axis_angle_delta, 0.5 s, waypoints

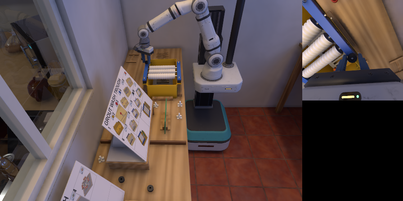R 126 -479 166, -1 0 -100, -52 -85 0, 35. Base. Camera 1406 -283 964, -73 -11 -67, -8 99 -8

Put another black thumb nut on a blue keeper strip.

position: -1.9 -0.5 2.8; rotation: 0.02 0.01 1.00 6.7
base: 0.0 0.0 0.0
